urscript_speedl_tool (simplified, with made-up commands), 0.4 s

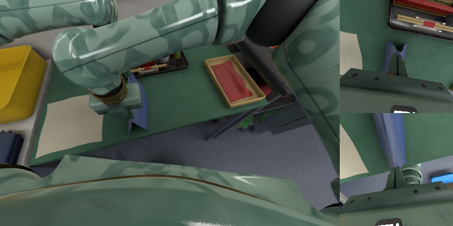R -129 333 153, -1 100 0, 98 1 20, 2. L -170 337 341, 0 100 -1, 98 0 21, 2. Base. Head 6 64. Camera 440, 0 90 44, 100 0 0

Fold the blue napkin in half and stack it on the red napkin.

right: speedl(in_tool([0.004, 0.046, -0.066, 0.02, -0.02, -0.10]), a=5)
right: rq_move(255)
left: speedl(in_tool([0.002, 0.026, -0.072, 0.00, 0.00, -0.15]), a=5)
left: rq_move(255)
set_base([0.000, 0.000, 0.000])
set_head([0.00, 0.00])
